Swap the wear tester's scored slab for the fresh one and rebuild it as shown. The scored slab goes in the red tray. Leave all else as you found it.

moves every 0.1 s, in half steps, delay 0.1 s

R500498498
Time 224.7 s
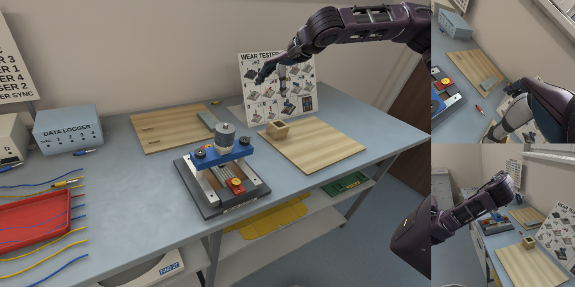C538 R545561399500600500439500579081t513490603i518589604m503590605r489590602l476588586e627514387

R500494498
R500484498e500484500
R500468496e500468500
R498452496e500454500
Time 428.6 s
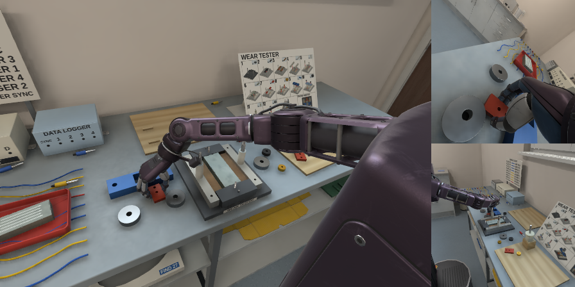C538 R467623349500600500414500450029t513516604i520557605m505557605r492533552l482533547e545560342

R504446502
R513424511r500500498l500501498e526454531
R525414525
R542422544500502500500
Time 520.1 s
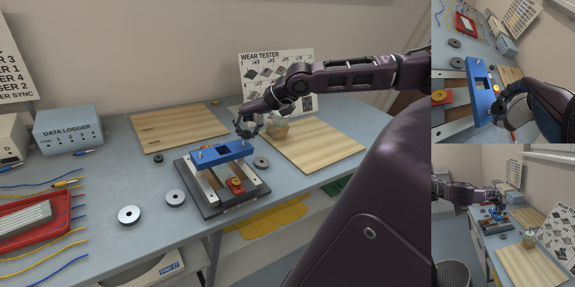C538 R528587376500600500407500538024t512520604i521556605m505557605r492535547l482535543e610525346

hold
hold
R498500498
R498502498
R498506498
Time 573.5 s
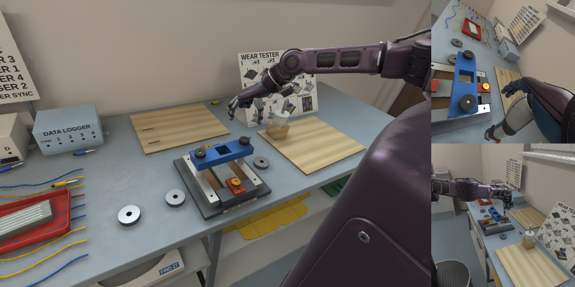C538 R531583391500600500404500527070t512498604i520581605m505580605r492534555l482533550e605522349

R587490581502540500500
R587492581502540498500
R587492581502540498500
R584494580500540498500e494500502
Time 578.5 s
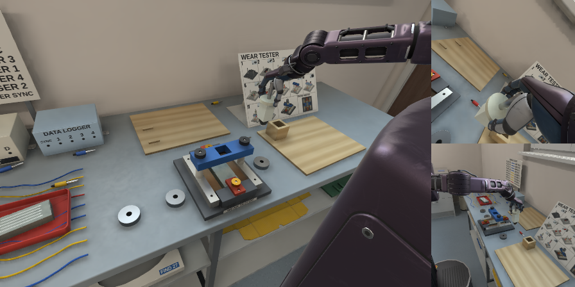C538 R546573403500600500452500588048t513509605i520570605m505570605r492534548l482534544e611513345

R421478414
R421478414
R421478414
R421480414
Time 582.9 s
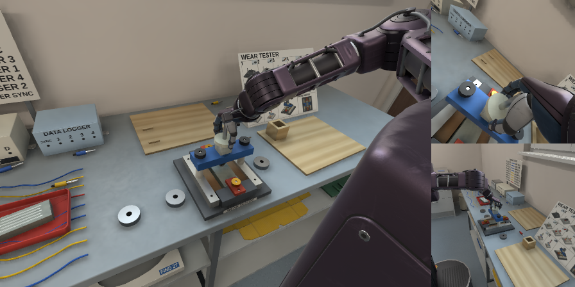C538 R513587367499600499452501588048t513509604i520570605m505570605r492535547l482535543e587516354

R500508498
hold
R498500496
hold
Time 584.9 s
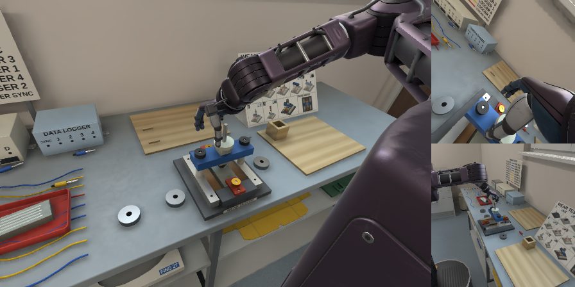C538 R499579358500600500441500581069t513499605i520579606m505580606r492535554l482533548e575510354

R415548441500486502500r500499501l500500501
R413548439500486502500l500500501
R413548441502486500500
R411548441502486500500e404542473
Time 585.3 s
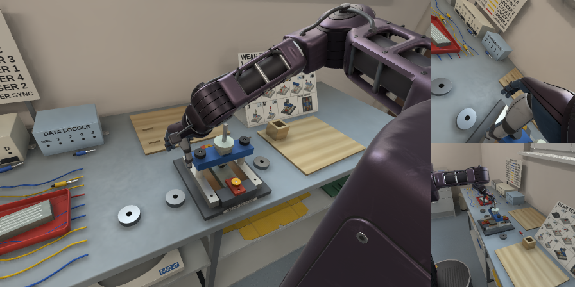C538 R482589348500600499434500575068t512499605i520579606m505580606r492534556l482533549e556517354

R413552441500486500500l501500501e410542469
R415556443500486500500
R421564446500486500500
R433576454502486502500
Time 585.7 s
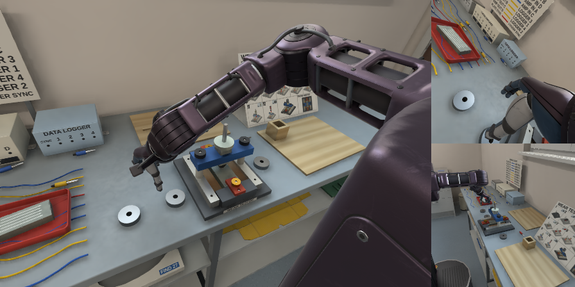C538 R466599337501600500427501569068t512499605i520579606m505580606r492533556l482533550e539526348

R450584465502486502500e466592466
R469578478502488502500e493598474
R487560491500490502500e507582484
R498536498e508546492
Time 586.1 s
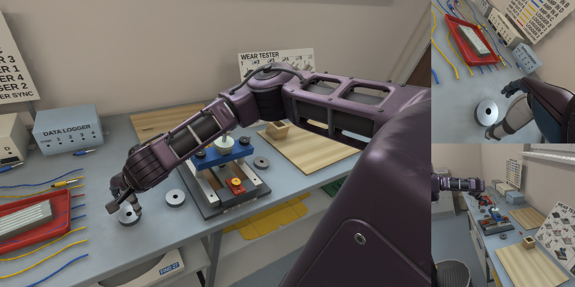C538 R455613330501600500422500562068t512499605i520579606m505580606r492533556l482533550e530542341

Re506520498
hold
hold
hold
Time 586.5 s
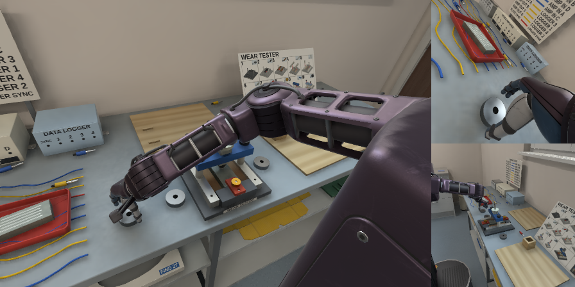C538 R454618329500600500420500560068t512499605i520579606m505580606r492533556l482533550e531548340

hold
R502500500
hold
R502500500
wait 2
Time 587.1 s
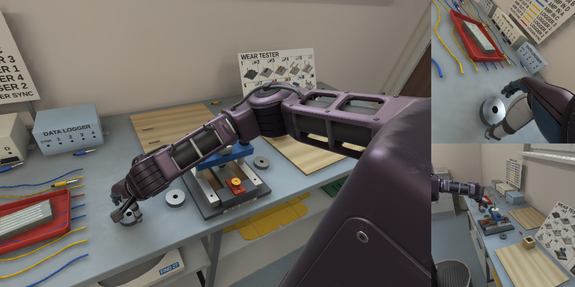C538 R455618330500600500420500560068t512499605i520579606m505580606r492533556l482533550e532548340

hold
R498518496t500504500i500496500m500495500e502522492
R498532496e503542486
R500530496m500495500e505538488
Rt500503500i500497500m500495500
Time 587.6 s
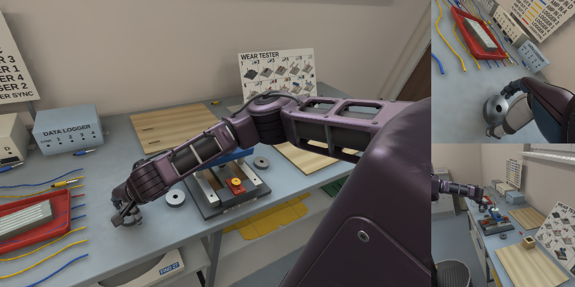C538 R454622329500600500420500560061t513502605i520576606m505576606r492533556l482533550e532551339

R500502498t500503500i500496500m500495500
Rt500503500m500495500
Rt500503500i500496500m500495500
Rt500503500i500496500m500495500
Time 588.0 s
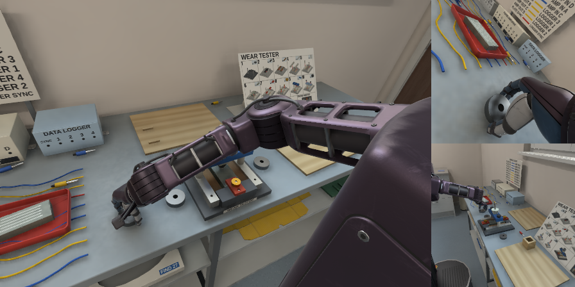C538 R454623329500600500420500560053t513506605i519572606m505570606r492533556l482533550e533553338

Rt500503500i500496500m500499500
Rt500498500i500496500
Rt500499500i500501500m500499500
Rt500509500i500497500m500494499r500500499l500500499
Rt501519498i500492499m500490498r500500497l500500498
Rt502525496i499488498m500487496
Rr500500497l500500498
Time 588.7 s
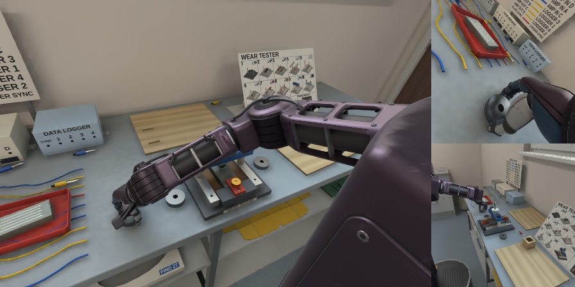C538 R454623329500600500420500560048t512508605i520568606m505567606r492533555l482533549e533553338

R500496498t502525495i499487498m500486496l501500498
R500492498r500500498e504504502
R508474504500502500500r500500498l500500498e517504509
R525450515500504500500r500500498l500500498e531490524
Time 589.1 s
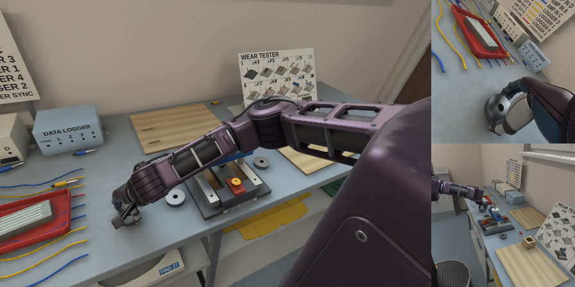C538 R455622329500600500420500560046t513508605i520567605m505567605r492533552l483533547e533553338

R546430530502506500500
R562420539500506500500m500487497r500500498l500500498
R570418544500508498500e569442552
R575418548500508498500e571432548
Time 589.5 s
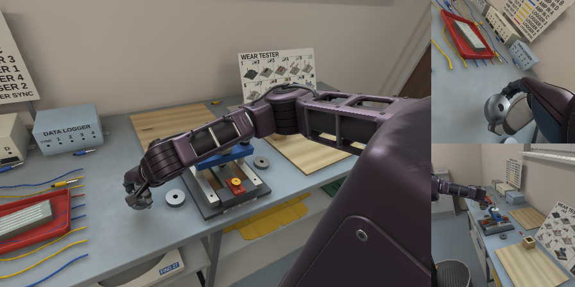C538 R463610335500600500422500563046t513508604i520567605m505567605r492533549l482533544e541549345

R577420550500508498500e574430542
R577420550500508500500t501525496r500501499l500501499e584436536
R577422548500508500500e586442527
R577422548500508498500e583444520
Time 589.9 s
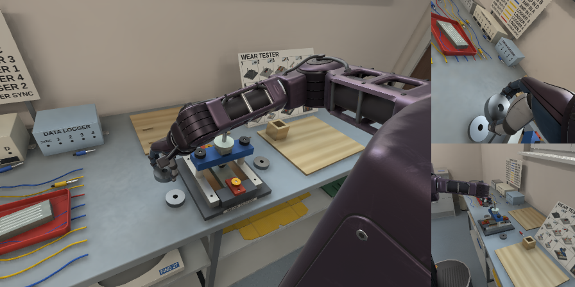C538 R478595345500600500426500567046t513508605i520567605m505566605r492534548l482534543e556537353

R575422548500506498500e585442513
R575420550500508498500r499501500l500501500e587444507
R575422548500508500500
R575420548500508500500
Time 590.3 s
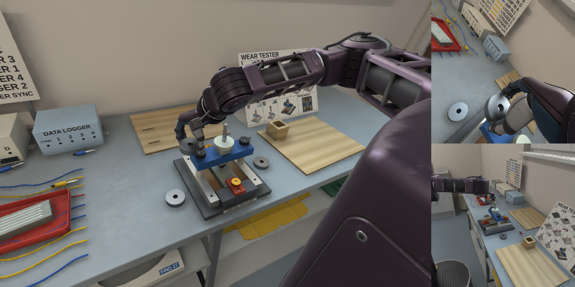C538 R493580355500600500429500571046t512508605i520567605m505566605r492534548l482535543e572527356

R577428548500508500500
R581434552500508498500r500501499e589464483
R568462544500508498500e569474482
R546500530500508498500
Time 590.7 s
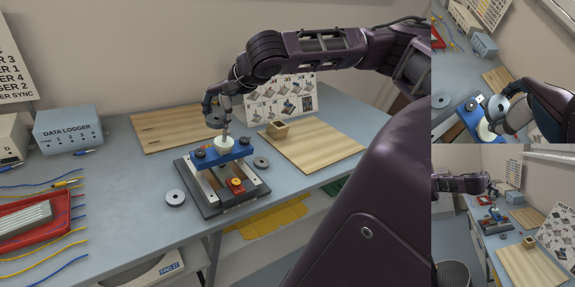C538 R508567364500600500433500574046t512508605i520567605m505566605r491535547l482535543e589520354

R523524513
R506516504500504500500
hold
hold
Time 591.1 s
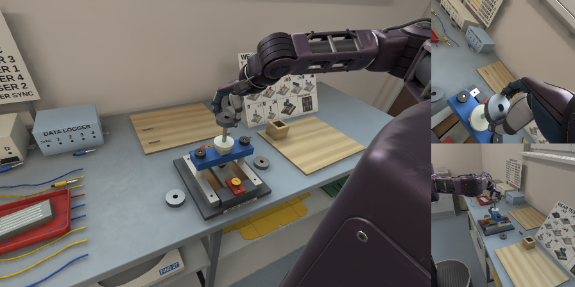C538 R512570368500600500436500576046t512508605i520567605m505566605r491536547l482535543e595520352

R500498496
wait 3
R498498496t503525495r500501500
hold
hold
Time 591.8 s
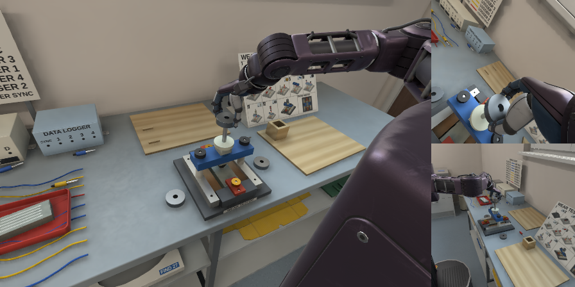C538 R512570367500600500436500577046t513508605i520567605m505566605r491536547l482535543e595520352

hold
hold
R500500496
R500502496
R500504496
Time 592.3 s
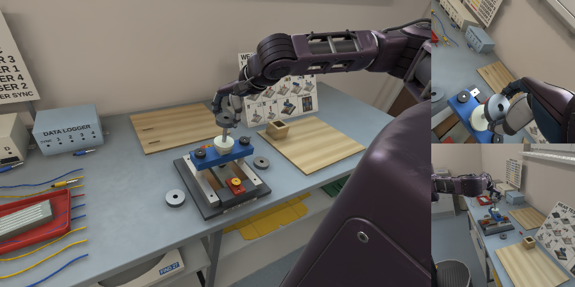C538 R512570367500600500436500577046t514508604i520567605m505566605r492536547l482535543e595520352

R498506496
R498508496
R498510496
R500510498
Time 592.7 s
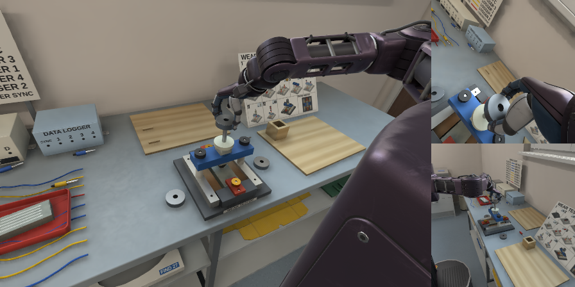C538 R512572367500600500436500577046t514508604i520567605m505566605r492536547l482535543e595521352

R500512498
R500510498t501525496
R500510498
R500510498
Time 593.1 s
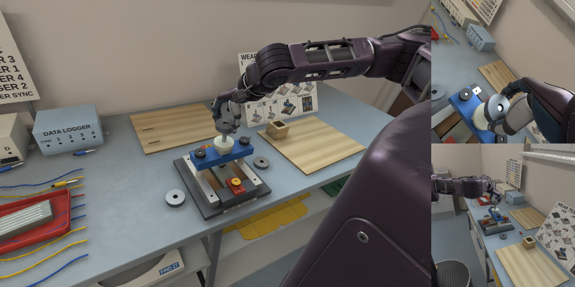C538 R512575367500600500436500577046t514508604i520567605m505566605r492536547l482535543e595522352

R500510498
R498510496
R498510496
R498510496
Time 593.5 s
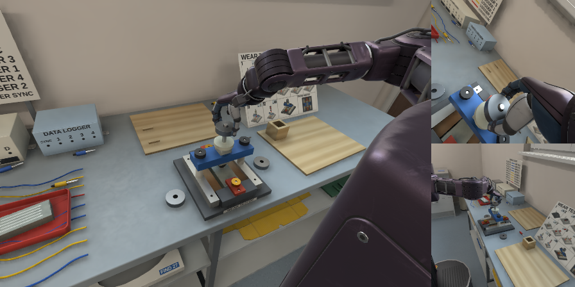C538 R513577367500600500436500577046t513508604i520567605m505566605r492536547l482535543e595524353

R500510498
R500510498
R500510498
R500510498
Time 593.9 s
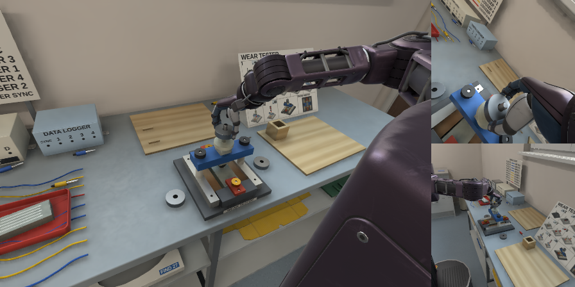C538 R512579367500600500436500577046t513508604i520567605m505566605r492536547l482535543e595525353

R500510498
R500510498
R500510498
R500510496
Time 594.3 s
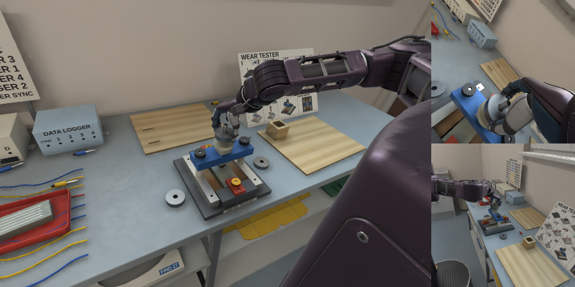C538 R513582367500600500436500577046t513508604i520567605m505566605r492536547l482535543e595526353

R498510496
R498510496
R498510498
R500508498
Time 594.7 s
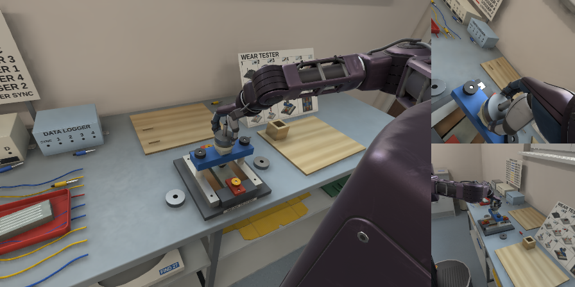C538 R512584367500600500436500577046t513508604i520567605m505566605r492536547l482535543e594528353

hold
hold
hold
Rt500519498i499491499m500490498
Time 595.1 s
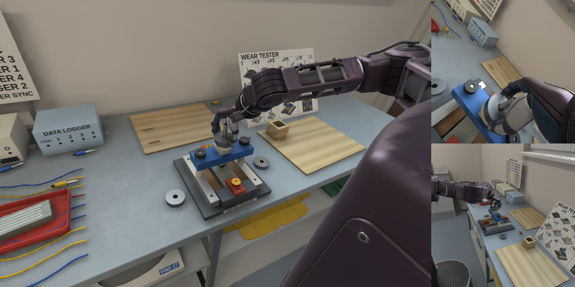C538 R513586368500600500436500577046t513508604i520567605m505566605r492536547l482535543e594529353

Rt500507500i500497500m500497500
Rt500499500i500501500m500501500
Rt500497500i500503500m500503500
R500496498t500496500i500505500m500505500
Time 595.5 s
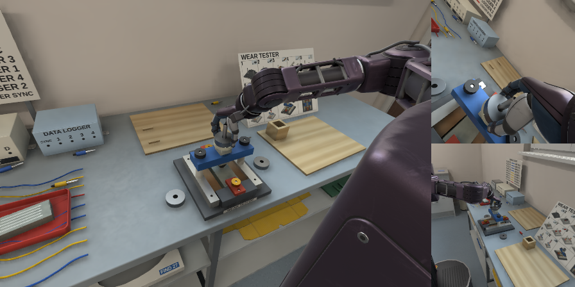C538 R513586367500600500436500577050t513506605i520568605m505568606r492536547l482535543e594529353

R500492498t500490500i500512500m500513500r500498502l501498502
R498480498t500493500i500510500m500511500r500499502l500499502
R494470494500498500500t500497500m500506500r500498505l500499505
R473466479500492500500l500499504e480478507
